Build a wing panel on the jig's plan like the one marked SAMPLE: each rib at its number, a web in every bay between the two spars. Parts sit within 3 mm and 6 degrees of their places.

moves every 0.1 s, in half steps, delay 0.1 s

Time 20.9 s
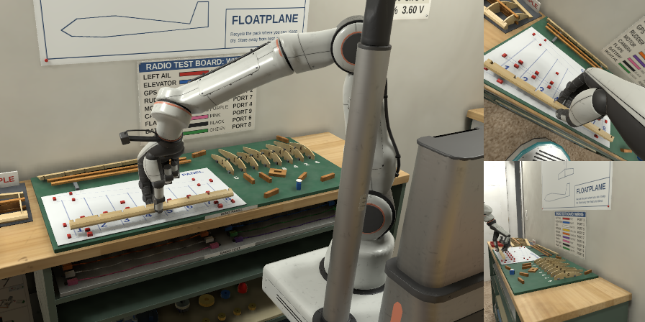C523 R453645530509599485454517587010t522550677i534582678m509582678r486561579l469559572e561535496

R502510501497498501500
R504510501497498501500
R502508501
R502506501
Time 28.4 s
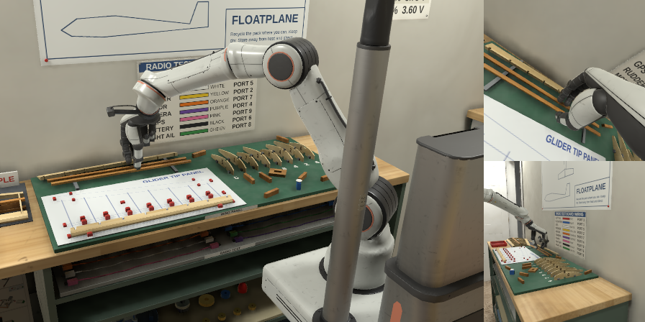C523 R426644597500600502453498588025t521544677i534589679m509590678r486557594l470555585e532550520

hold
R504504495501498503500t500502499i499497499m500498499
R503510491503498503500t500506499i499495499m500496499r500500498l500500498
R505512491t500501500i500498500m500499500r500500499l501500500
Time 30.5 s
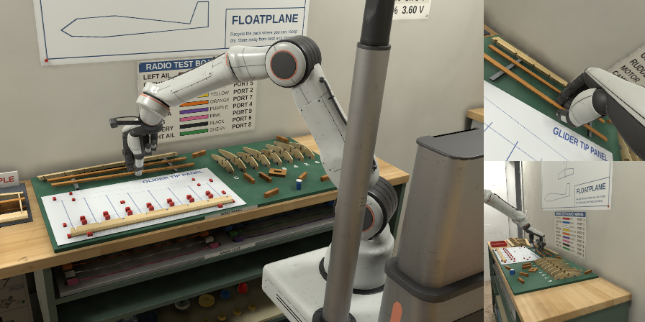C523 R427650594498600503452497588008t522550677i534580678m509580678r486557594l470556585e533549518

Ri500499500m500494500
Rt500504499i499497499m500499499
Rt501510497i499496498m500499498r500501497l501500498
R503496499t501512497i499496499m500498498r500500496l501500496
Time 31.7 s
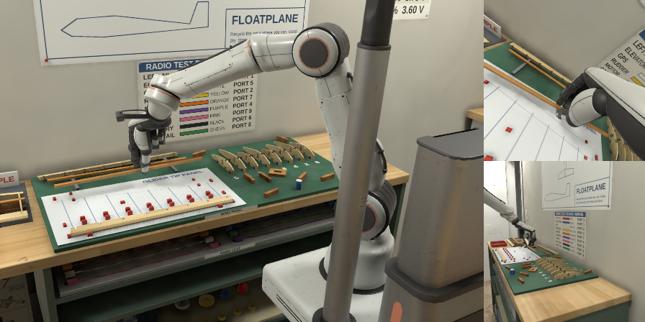C523 R440639570497600504453495588006t521551677i534578678m509579678r486558583l470558575e549538506

R552500408497502497500
R552504408
R548512415r500502499l500501499
R544522424
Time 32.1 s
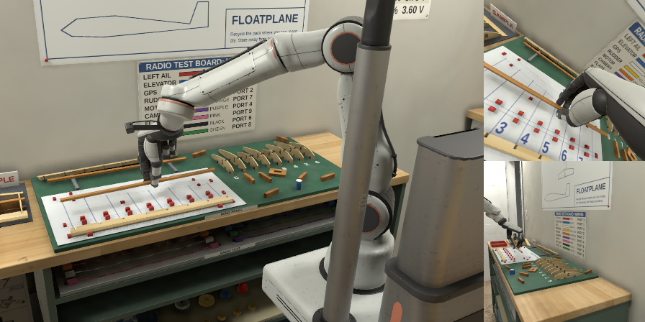C523 R450641551497600504454495589006t521551677i534578678m509579678r486559580l469559573e561535498

R529526449
R516526472r499502499
R508518490
hold
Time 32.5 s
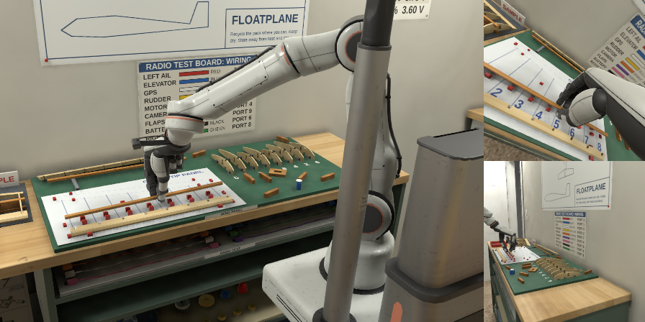C523 R453645546498600504454496589006t521551677i534578678m509579678r486561580l469560573e563534497

hold
hold
R502500501
R504504501497500501500
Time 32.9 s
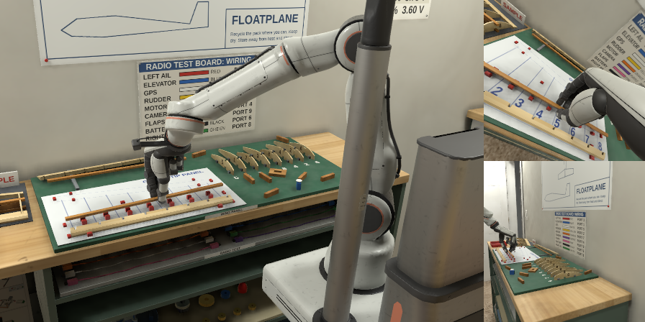C523 R453645546498600503454497589006t521551677i534578678m509579678r485561580l469560572e563534497

R503508503495500502500
R502508505495500502500
R502508505495500502500
R503506503497500501500
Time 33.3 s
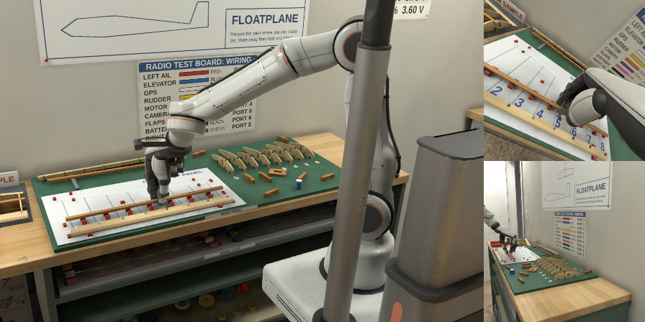C523 R453648546497600499454500589006t521551677i534578678m509579678r485561580l469560572e563534497

R504506501
R502506501
R502504501
Rt502509498
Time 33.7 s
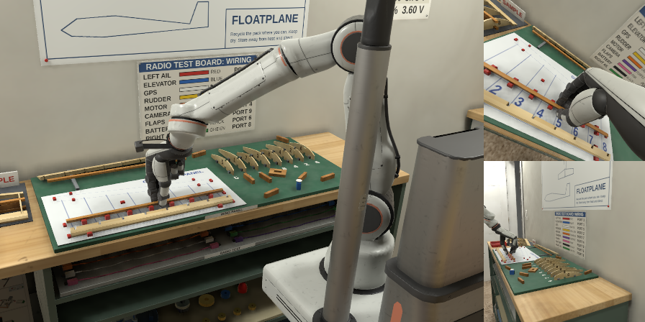C523 R453649547497600499454500589006t521551677i534578678m509579678r485561580l469560572e562534497

hold
hold
Rt502507498i499497499
R501496498t501503499i500499499m500498499
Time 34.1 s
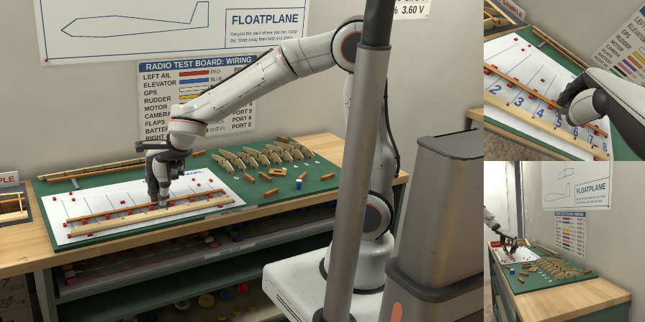C523 R453649547497600499454499589006t521551677i534578678m509579678r485561580l469560572e562534497

R501494498t500499500i500501500m500501500
R502494501t500499500i500501500
R502490501t500498500i500502500m500502500
R501484503t500498500i500502500m500503500
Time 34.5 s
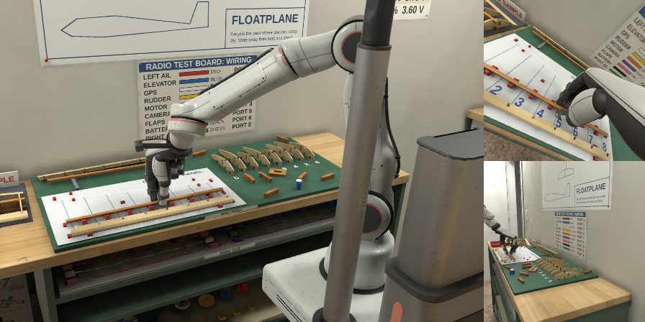C523 R453647546497600499454499589010t521549677i534580678m510580678r485561580l469560572e562534497

R497472508t500496500i500505500m500505500r500500501l500500501
R490464516t500498500i500506500m500505500r500500504l500500504
R474464537502500501500i500504500r500499506l501497507
R457472561504500501500r500497510l502495506
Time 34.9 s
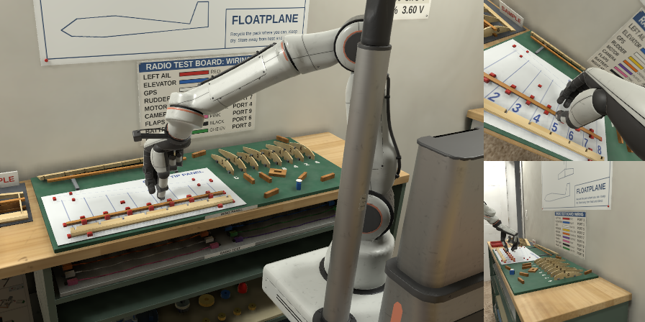C523 R448640552497600500454498589018t521546677i534585678m510586678r486560585l469558578e562534498

R448484573504500501500m499500500l501497506
R448490575506500502500r500499503l501498504
R448496575508500503500r500500503
R447498577509500503500l501500502
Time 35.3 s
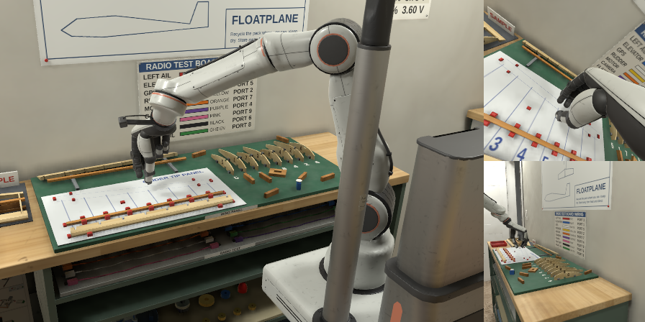C523 R438639567497600503453496588018t521547677i534586678m509586678r486558591l470555583e550538504

R445498576509500503500l500501502
R445498576r500499502
R445500576507500505500
R445504576509498505500
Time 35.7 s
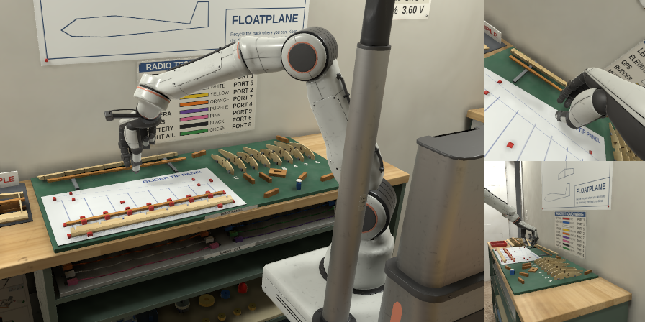C523 R426639584496600507453493588018t521547677i534586678m509586678r486557594l469556584e537544512

R452512570
R459518562505500504500
R472522541505502504500
R486522521
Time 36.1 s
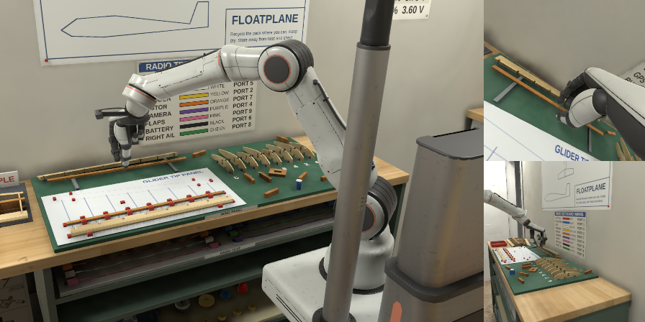C523 R416643597496599509453490588017t521547677i534586678m509586678r486557594l469556585e528552519

R496514505
hold
hold
R501504498
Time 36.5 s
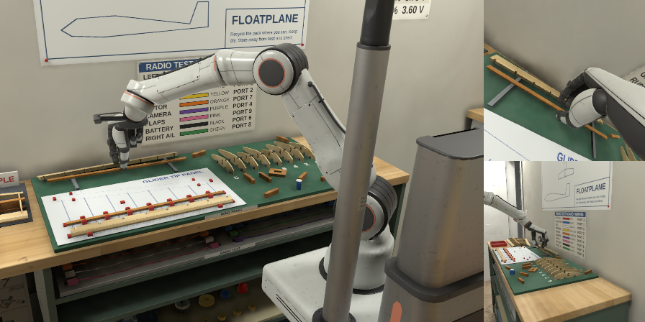C523 R415645598495599510453488588017t521547677i534586678m509586678r486557594l469556585e527553520

R500512500502498501500
R501516498
R503514497
R508508490501500503500
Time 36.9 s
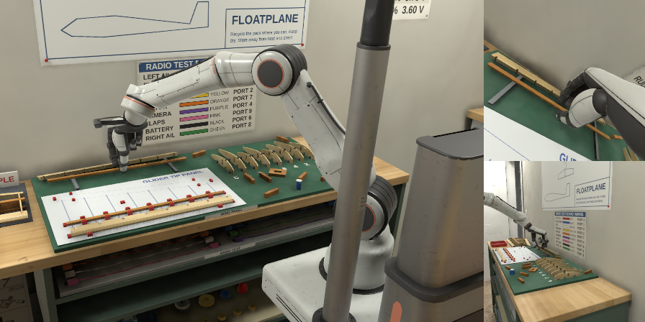C523 R415648598494599511452488587017t521547677i534586678m509586678r486557594l469556585e526554520

R513504481
R516498474
R516498472
R518496474
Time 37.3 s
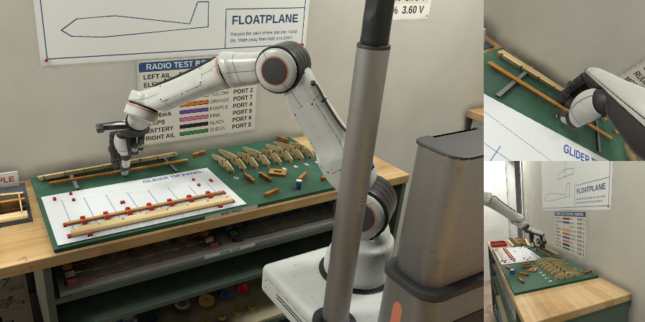C523 R417649593493599512452486587017t521547677i534586678m509586678r486557594l469556585e529551517

R518498473
R516494474
R514492478
R508488488
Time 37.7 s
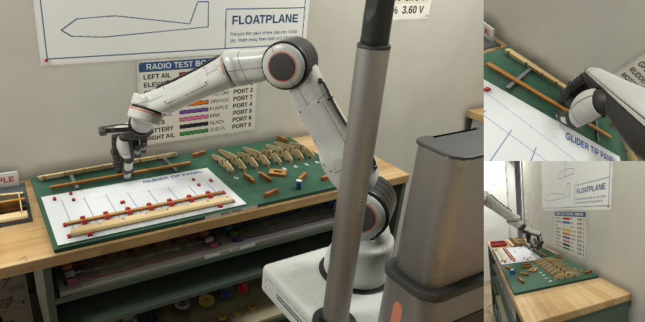C523 R420648588493599512453486587017t521547677i534586678m509586678r486557594l469556585e532548514

R506486496
hold
hold
hold
